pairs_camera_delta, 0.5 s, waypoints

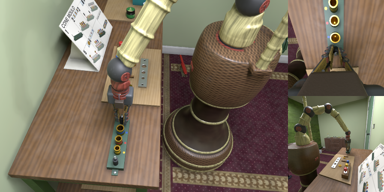R -94 93 928, -5 64 76, -100 -9 0, 18. Base. Camera 835, 5 -64 -77

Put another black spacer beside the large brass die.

position x=+0 y=+1 z=+1 rotation rx=+0.1 ry=-0.3 rz=-0.4 grip=+11
